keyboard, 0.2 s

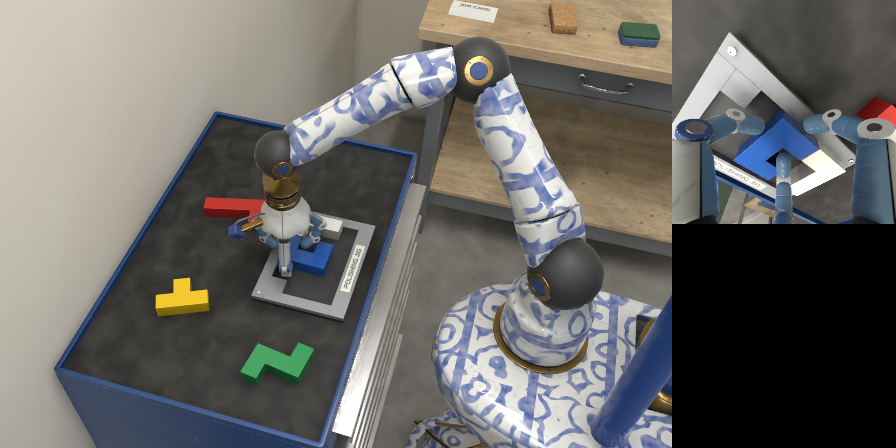R -72 1025 821, 3 100 2, 3 -2 100, 48, tips 0 -32 132, 28 16 133, -28 16 133. Base. Camera 1053, 1 75 66, 100 -1 0

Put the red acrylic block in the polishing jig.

> r8
